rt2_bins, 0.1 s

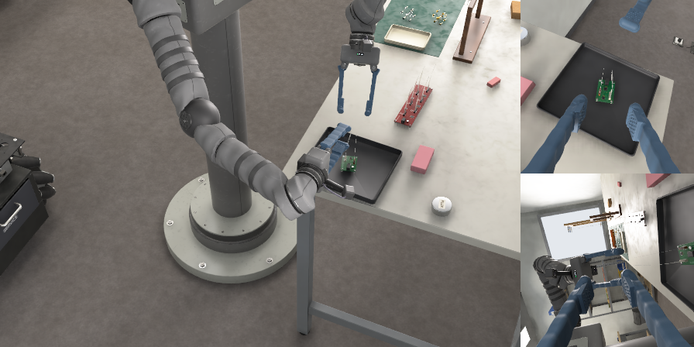R 598 -164 970, -21 97 -11, 2 -11 -99, 38. L 534 -24 931, 35 -57 -74, -85 -52 0, 54. Camera 1344 -1219 2217, -48 49 -73, 74 67 -4

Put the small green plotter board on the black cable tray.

1 128 128 128 128 128 128 176 128 128 128 128 128 128 145
